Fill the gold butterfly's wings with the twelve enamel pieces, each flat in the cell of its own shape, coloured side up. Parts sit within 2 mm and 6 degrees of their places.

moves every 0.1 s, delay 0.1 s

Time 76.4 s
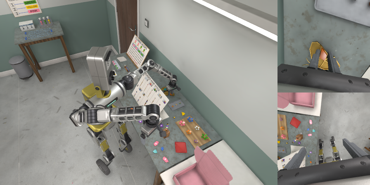C547 R520711367500600500432500426110e450673373 L586823547500600500412500453024e526728548

L506458495
L511451489
L519452481
L526457473500500500520
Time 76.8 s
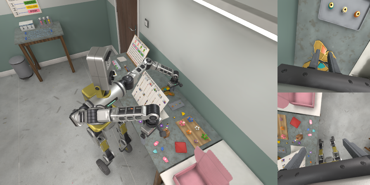C547 R520711367500600500432500426110e450673373 L589805545500600500412500452024e521727552

L532464466
L533472460
L527478452
L517482447
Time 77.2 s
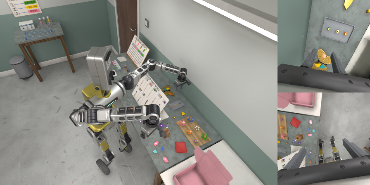C547 R520711367500600500432500426110e450673373 L602789531500600500412500452044e532725544

L506485444500499500500
L497487442500498500500
L491488442500497500500
Re499500500 L487489443500497500500e511494485
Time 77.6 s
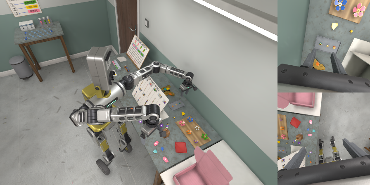C547 R520711367500600500432500426110e450673373 L606782506500600500413500451044e540724535

L484490443500497500500e511493484
L482491443499496500500e512495482
L480493444499496500500e512496480
L479493445500496500500e512493477
